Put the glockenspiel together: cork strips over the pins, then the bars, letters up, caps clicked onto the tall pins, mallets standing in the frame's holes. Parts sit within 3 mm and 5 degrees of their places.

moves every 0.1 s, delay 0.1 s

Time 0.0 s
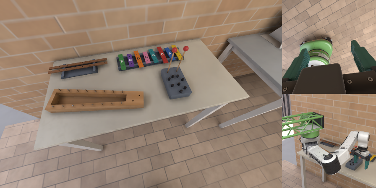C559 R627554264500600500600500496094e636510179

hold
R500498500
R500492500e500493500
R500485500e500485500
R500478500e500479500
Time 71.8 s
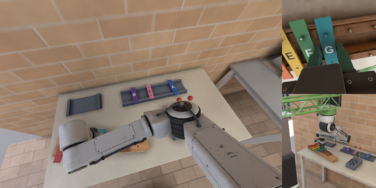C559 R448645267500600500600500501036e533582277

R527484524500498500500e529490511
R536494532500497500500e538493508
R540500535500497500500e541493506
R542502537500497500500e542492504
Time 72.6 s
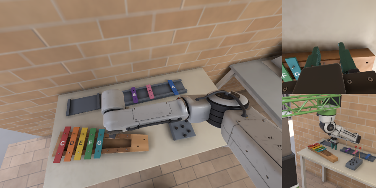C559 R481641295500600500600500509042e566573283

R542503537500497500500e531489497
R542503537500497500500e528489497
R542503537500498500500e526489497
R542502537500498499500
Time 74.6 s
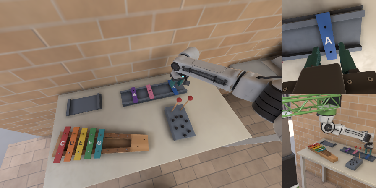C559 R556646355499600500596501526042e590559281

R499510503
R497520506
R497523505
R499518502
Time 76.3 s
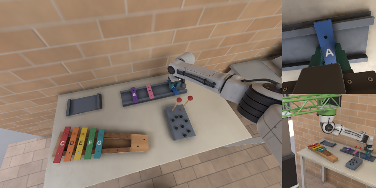C559 R555652357500600500596500527029e586561282

R485467487500501500500
R473478479500504500500
R463490472500506500500e507499497
R457497467499507500500e502503497
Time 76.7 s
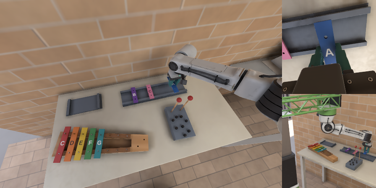C559 R547641350500600500597500523029e592558280

R458499466499507500500e498506498
R457500465500506500500e495509499
R457500465500506500500e493510500
R457500465500506500500e490511501
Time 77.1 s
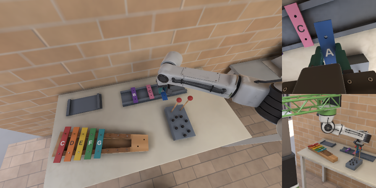C559 R528641335500600500599500514029e590561280

R458500465500506501500e488511501
R459500463499505500500e486511501
R460500462499503500500e484511502
R460500462e482511503
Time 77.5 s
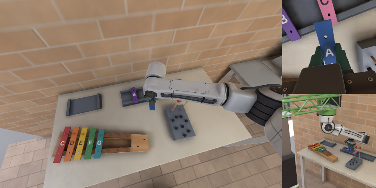C559 R511641320500600500600500506029e584566280

R461499461e481511503
R462499460e479512502
R462500460e477512502
R463500460e474512502
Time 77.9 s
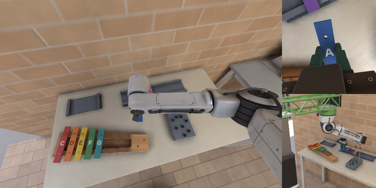C559 R494641303500600500600500505029e575571281

R463500459e472512501
R463500459500501500500e469513500
R463501460e466513499
R462502461500501501500e464512498
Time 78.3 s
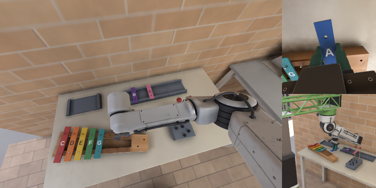C559 R478641285500600500600500504029e561576282

R462502462500502501500e462512497
R465502465500502500500e464511495
R471503471500502500500e468509494
R483502484
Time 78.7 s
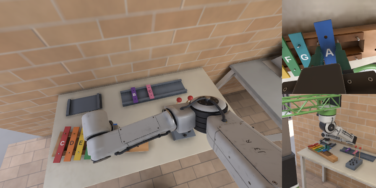C559 R463642269500600500600500502029e546581280

R494500495
R499499500
hold
hold
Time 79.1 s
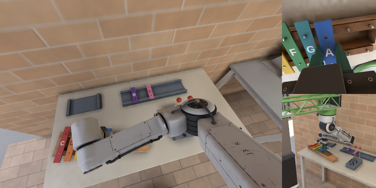C559 R460642267500600500600500501029e545581279

R501503500500499500500
R501507499
R501509499
R500509500
R500510500
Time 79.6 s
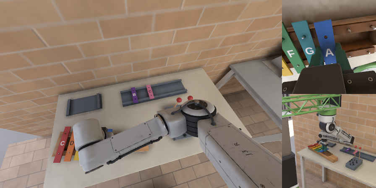C559 R460645267500600500600500502029e545582278

R500510500
R500506500
hold
hold
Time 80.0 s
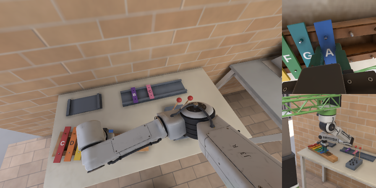C559 R460649267500600500600500502029e545584277

R500500500500500500510
R500500500500500500507
hold
hold
R500493500
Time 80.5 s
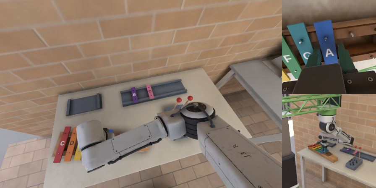C559 R460649267500600500600500502039e545584277

R500481500e500492506
R503476507500499500506e503488510
R509479519e509486510
R514487532500498500500e516487509
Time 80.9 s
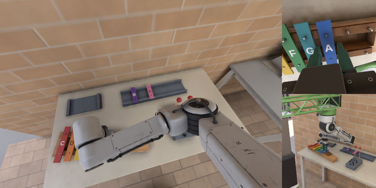C559 R462641270500600500600500503036e547579281

R517497541500497500500e519487508
R519504546500496500500e518488507
R520505547500496500500e517489506
R520505547500496500500e515489506
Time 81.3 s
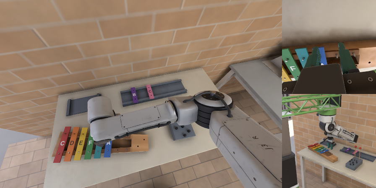C559 R469641289500600500600500508042e555574284

R520505547500496500500e512489505
R519504548500496500500e509489505
R520504548500497500500e507490505
R520505547501497500500e504491505
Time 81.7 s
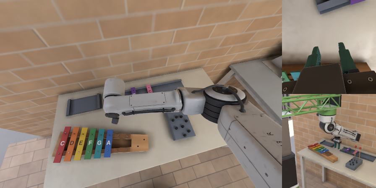C559 R478643310500600499599500514042e559569286

R520505546501496500500e501491504
R519504547500496500500e497491505
R519504547500496500500e494491505
R516504540e493493504
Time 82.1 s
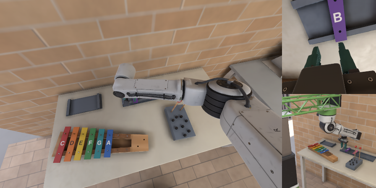C559 R486645330500600499598500520042e558565288

R512502529501498500500e493495503
R507501517
R503500507
hold
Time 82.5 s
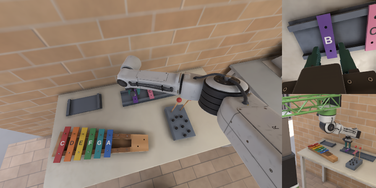C559 R489646339500600500598500521042e555564289

hold
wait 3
R501500499
hold
hold
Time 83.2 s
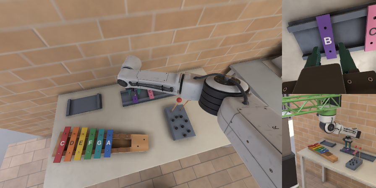C559 R490646339500600500598500521042e556564289

hold
R498511503
R497521506500499500500
R497523505
R499518502
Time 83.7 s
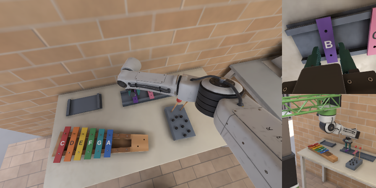C559 R489652340500600500597500522042e551567288

R500511500
hold
hold
R500499500500500500460
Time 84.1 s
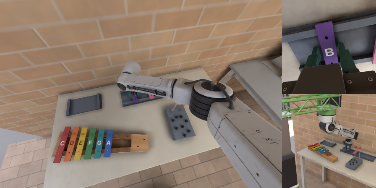C559 R489656341500600500597500522042e550569287

R500499500500500500460
R500499500500500500460
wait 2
R500500500500500500463
hold
